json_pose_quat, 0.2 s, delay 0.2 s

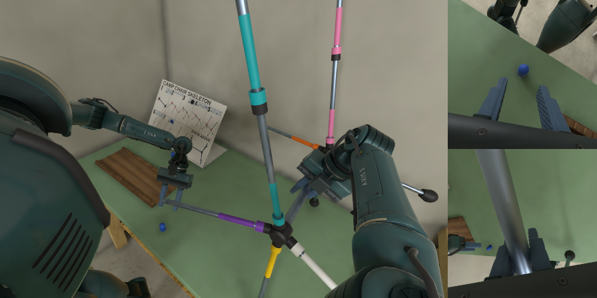R 580 -23 270, -12 33 -94, 38 -86 -35, 18. L 299 231 73, -44 -44 -78, -70 72 0, 42. Base. Camera 206 -227 677, 42 67 -61, 87 -48 8
{"right": {"position": [0.580, -0.023, 0.270], "rotation": [0.176, -0.963, -0.202, 0.026], "gripper": 0.018}, "left": {"position": [0.299, 0.231, 0.073], "rotation": [0.303, 0.356, -0.875, 0.126], "gripper": 0.042}, "base": [0.000, 0.000, 0.000]}

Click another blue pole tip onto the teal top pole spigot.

{"right": {"position": [0.553, 0.036, 0.263], "rotation": [0.328, -0.923, -0.191, 0.058], "gripper": 0.000}, "left": {"position": [0.299, 0.231, 0.074], "rotation": [0.301, 0.356, -0.876, 0.126]}}
